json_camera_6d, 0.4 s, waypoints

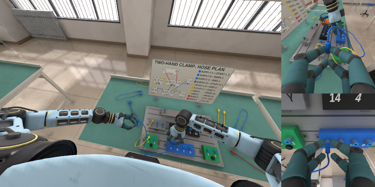R 217 312 620, -7 84 54, 98 15 -11, 11, tips 19 -14 131, 19 13 131, -19 14 131, -19 -14 131. L -35 188 592, 90 29 33, -5 81 -59, 6, tips 18 10 130, 19 -11 130, -19 -4 132, -19 6 132. Base. Camera 766, 0 -59 -81
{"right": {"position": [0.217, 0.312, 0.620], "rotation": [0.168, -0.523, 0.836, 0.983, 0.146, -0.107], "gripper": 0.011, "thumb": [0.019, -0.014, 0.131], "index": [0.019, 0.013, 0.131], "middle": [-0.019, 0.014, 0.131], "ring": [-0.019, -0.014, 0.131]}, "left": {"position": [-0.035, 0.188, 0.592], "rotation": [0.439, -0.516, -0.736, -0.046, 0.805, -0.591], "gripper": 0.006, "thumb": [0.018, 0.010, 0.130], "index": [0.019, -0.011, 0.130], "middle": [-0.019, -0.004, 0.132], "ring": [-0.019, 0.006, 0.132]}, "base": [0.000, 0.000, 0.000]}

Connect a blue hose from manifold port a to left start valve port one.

{"right": {"position": [0.217, 0.303, 0.614], "rotation": [0.168, -0.523, 0.836, 0.984, 0.146, -0.107], "gripper": 0.014, "thumb": [0.019, -0.015, 0.132], "index": [0.019, 0.015, 0.131], "middle": [-0.019, 0.016, 0.131], "ring": [-0.019, -0.016, 0.131]}, "left": {"position": [-0.035, 0.188, 0.593], "rotation": [0.439, -0.516, -0.736, -0.046, 0.805, -0.592], "gripper": 0.000, "thumb": [0.018, -0.007, 0.121], "index": [0.019, 0.016, 0.116], "middle": [-0.019, 0.026, 0.112], "ring": [-0.019, -0.024, 0.112]}, "base": [0.000, 0.000, 0.000]}
